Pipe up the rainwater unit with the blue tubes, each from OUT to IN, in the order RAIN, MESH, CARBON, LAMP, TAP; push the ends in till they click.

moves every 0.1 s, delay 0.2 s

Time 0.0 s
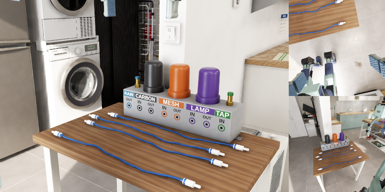C517 R499506397500600500582500442138e414444379

hold
B504497500
B513490500
B525482500
B534476500
B536475500
B531478500
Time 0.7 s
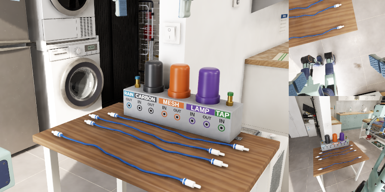C517 R507505399500600500582500442138e420444381

B520485500
B508494500
hold
hold
hold
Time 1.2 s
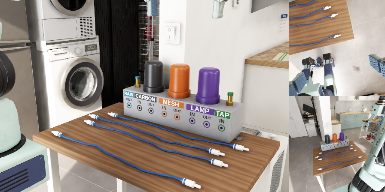C517 R521506404499600500582500442138e436444387

hold
hold
R496505507500498500460
R492510515501495500460
R487516525501491499460
R483521532501488499460
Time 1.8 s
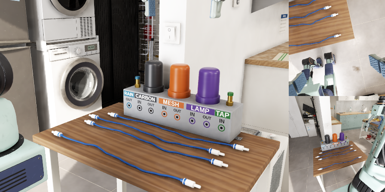C517 R520506405500600500582500443138e435444387

R479526539501486499460
R478529543502485499460
R476530545502485499460
R476530545502484500460
R477529545503484500471
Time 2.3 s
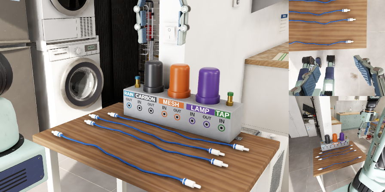C517 R510519423501600502593500463076e428444389

R477530545503484500500
R475530545503484500500
R475530545503484500500
R476530545503484500500
R477530545503484500500
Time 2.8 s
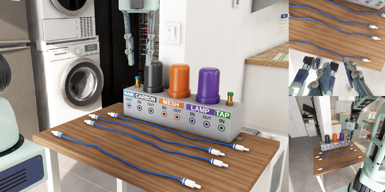C517 R497535447500600506600500492032e430444391

R477530544502485500500
R476530545503485500500e531508512
R476529545503484500500
R476529545503484501500
R476530545503484501500
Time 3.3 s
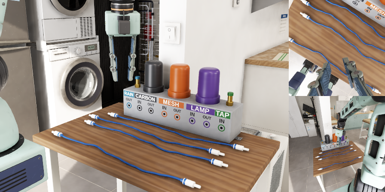C517 R484552471498600509598500522032e443447397

R477530544503485501500
R477530545503485501500
R477530545502484501500
R476530545502484501500
R477530544503485501500
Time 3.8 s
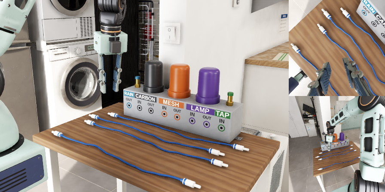C517 R471568495493599511587501549032e459456412

R477530544503484501500
R478530543502485501500
R480527539502486501500
R483523534502488501500
R488516525502491500500
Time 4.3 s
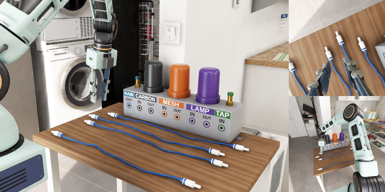C517 R457584519487599511568501573032e467474435

R493511517502494500500
R497505508
hold
hold
hold
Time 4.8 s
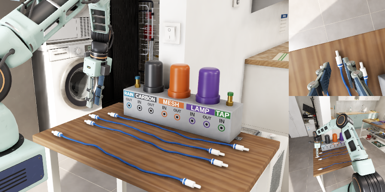C517 R451593531484598510557500582032e467485446

R501508500
R503515500500501500500
R504521499
R504522499500501500500
R502520499e506512504
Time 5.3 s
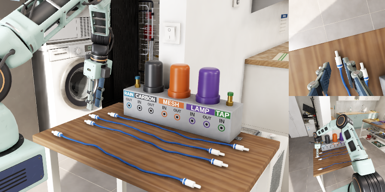C517 R452596531484598511557500582032e468486446

R501516500
R501513500
R500511500
R500507500
hold
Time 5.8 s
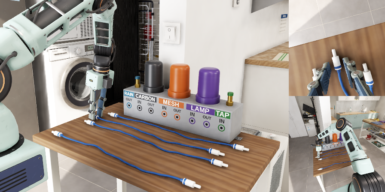C517 R453606531484598511558500582032e470491449

R500506500500500500490
R500506500500500500490
R500506500500500500490
R501506500500500500473
hold
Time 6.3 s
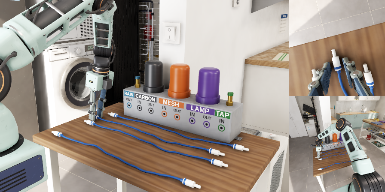C517 R453606531484598511558500582027e470492449

hold
hold
hold
hold
hold
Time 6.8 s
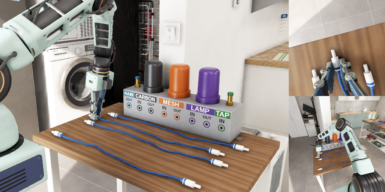C517 R453606531484598511558500582014e470492449

hold
hold
R501500500500504500500
R502495500500508500500
R504489498500516500500
R506484497500524500500
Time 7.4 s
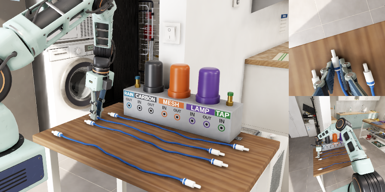C517 R453606531485598512561500579014e470491449

R508484496500528500500
R510486495499529500500
R512488494499529500500
R513491494499529500500
R515494493500528500500
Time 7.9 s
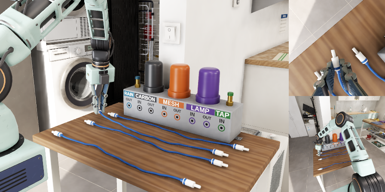C517 R457599529492598517590500543014e464481445

R516496493500529500500
R517496493500529500500
R516497494499529500500
R517499494499529500500
R518500496500528499500
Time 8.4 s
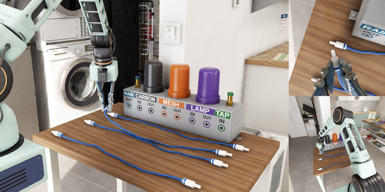C517 R466595526502598519600500491014e456474443

R517500499500527499500
R515501502500525499500
R512501505500517500500
R509501506500508500500
R505500504
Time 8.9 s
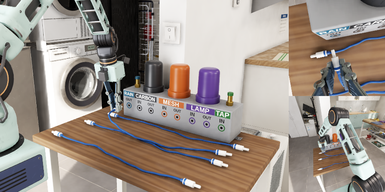C517 R474595525511598516583500445014e449473446

R501500501500501500500
hold
hold
R503500503
R506500505
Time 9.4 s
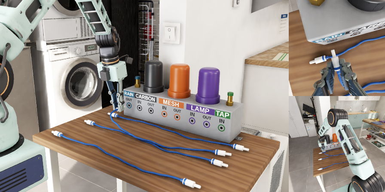C517 R476596526512598515581500441014e449474448

R508500505
R507500505500499500500
R506500506
R506500508
R507500510
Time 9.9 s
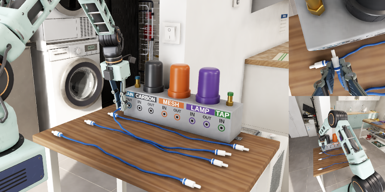C517 R479595529511598515581500442014e451476449

R508500511
R506501509501500500500
hold
hold
R505499508
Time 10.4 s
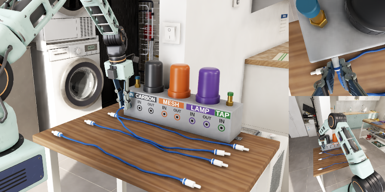C517 R482595532511598515581500442014e452480451

R509499513502500499500
R512498518504500498500
R515497521506500497500
R513497519
R512497518
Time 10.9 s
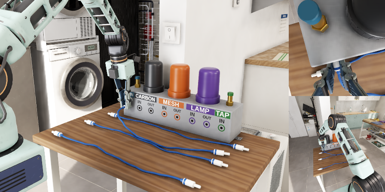C517 R483595534510598514581500441014e453482452

R508498512505500497500
R503499506504500498500
R500499501503500499500e501494495
R497500497502500499500e500493494
R497500496501500499500
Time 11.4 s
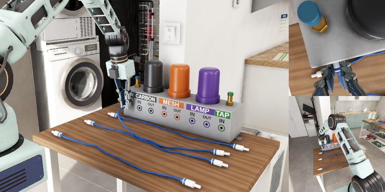C517 R483596534510598515581500441014e453482452

hold
hold
R500499500500500500500
hold
hold
R499499499
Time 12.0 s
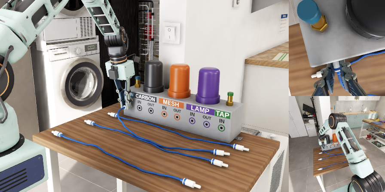C517 R483596534511598516581500441014e454480451

R500500500
hold
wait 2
R500500500500500500518
hold
hold
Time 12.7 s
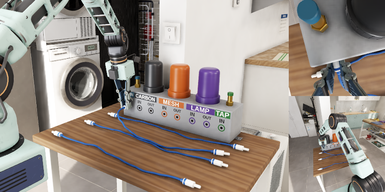C517 R483596534511598516581500441014e454481451

hold
R499498499
R497491495
R497485489499501500500
R507484482499507500500
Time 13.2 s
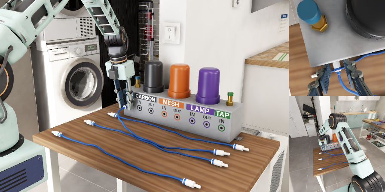C517 R483595533511598516581500441032e454480451

R520487475500513500500
R532489467500517501500
R539491461500519501500
R541495460499520500500
R541498460499520500500
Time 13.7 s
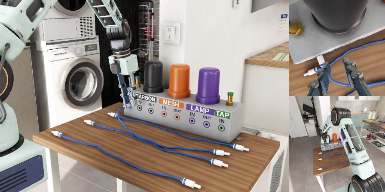C517 R490588522514598514570500429032e453472444

R541500459499520500500
R542500459500520500500
R541500459500520500500
R541500460500520500500
R541500459499520500500
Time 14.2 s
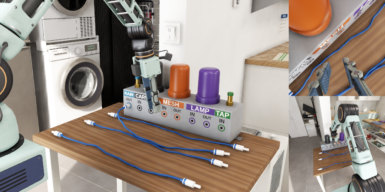C517 R512587501517598508539500408032e458469436

R541501460499520500500
R542501460500520499500
R542501459500520499500
R540505460500520500500
R538511462499519500500
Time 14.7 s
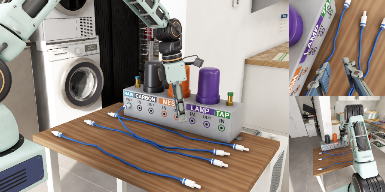C517 R535587479519598501502500400032e465470432

R535513466499517499500e521515495
R528512472500515499500e519514495
R521509479500511500500
R514506487500507500500
R507502494
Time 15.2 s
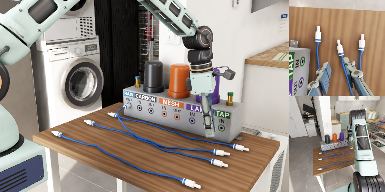C517 R554592460518598494469500405032e476477429

R502500498500501499500
hold
hold
R499507499500499500500
R499514499500498500500
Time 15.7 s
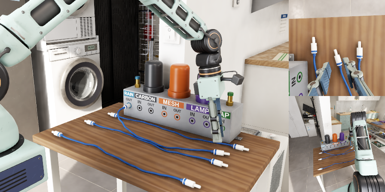C517 R558593456518598493463500407032e478479429

R498519499500497500500
R498519499500497500500
R499517499
R500515499
R500512500
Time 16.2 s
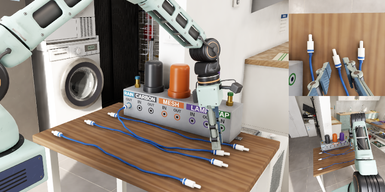C517 R557600456518598494466500406032e480482430

R500510500
R500506500
R500504500
R500504500500500500468
hold
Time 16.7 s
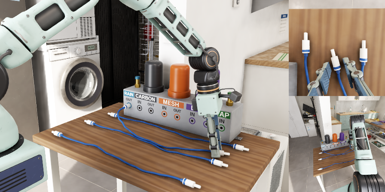C517 R557606456518598494466500406032e481484431

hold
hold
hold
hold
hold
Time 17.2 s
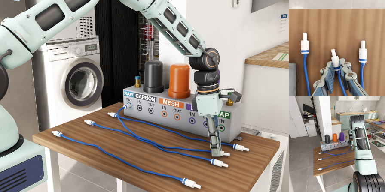C517 R557606455518598493466500406015e481485431

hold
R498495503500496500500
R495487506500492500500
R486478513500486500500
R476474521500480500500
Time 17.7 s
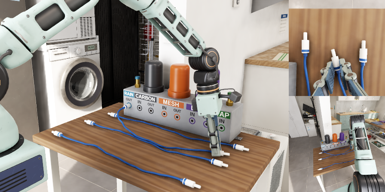C517 R557605456518598494469500405014e481484430

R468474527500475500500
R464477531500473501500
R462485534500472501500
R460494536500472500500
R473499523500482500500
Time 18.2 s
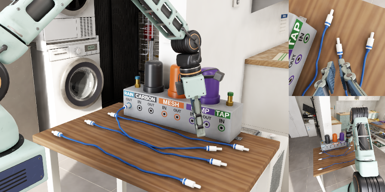C517 R544593467519598501506500400007e472472427

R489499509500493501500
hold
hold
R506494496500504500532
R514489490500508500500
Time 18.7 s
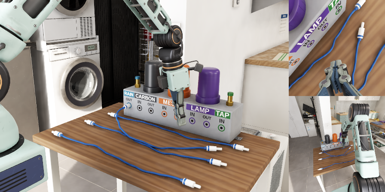C517 R532591477518598506533500406000e468469427

R525489482500513500500
R534495475500518500500
R537503474500519500500
R533511477500518500500
R524515483500515500500
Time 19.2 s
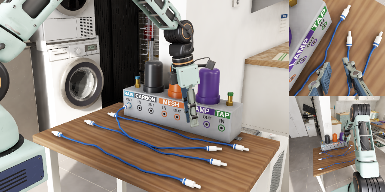C517 R542587470519598503515500401032e470470425

R514515489500510499500
R506509495500505499500
hold
hold
hold
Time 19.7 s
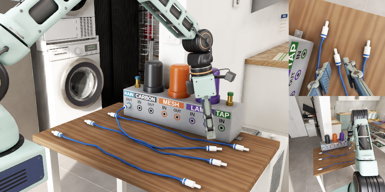C517 R553594462519598499492500400032e476476427

R500507500500501500500
R499514500
R499518500500502500500
R499517500500503500500
R500516500
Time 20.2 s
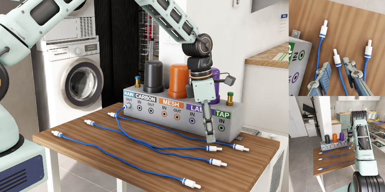C517 R553597462519598498491500400032e477478428

R500514500
R500512500
R500510500
R500506499
R500502500
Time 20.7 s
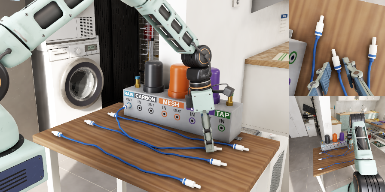C517 R553605462519598498488500401032e479482430

R500502500500500500468
hold
hold
hold
hold
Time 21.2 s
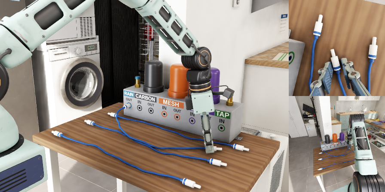C517 R553606462519598497488500401018e480483431

hold
hold
hold
hold
hold
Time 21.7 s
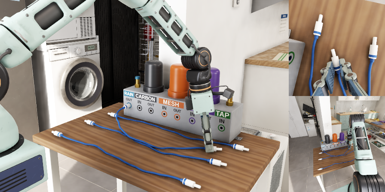C517 R553606462519598498488500401014e480483431

R498493502500497500500
R494484505500493500500
R485475511500486500500
R474472519500480500500
R465475527500476500500
R459480533500473500500
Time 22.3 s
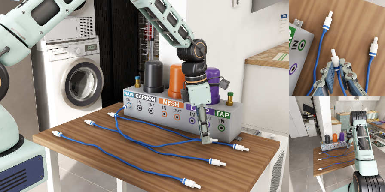C517 R548598466519598501504500400014e477478429

R455488537500472500500
R453494538500472501500
R453497538500472501500
R455498538500472501500
R466506536500474500500
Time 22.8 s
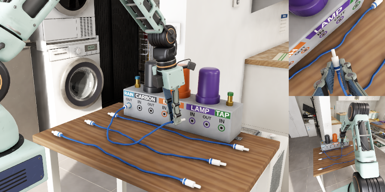C517 R525591484517598510552500415014e467468427

R477515533500478500500
R491514526500486501500
R501507518501493501500
R503503509501497500500
hold
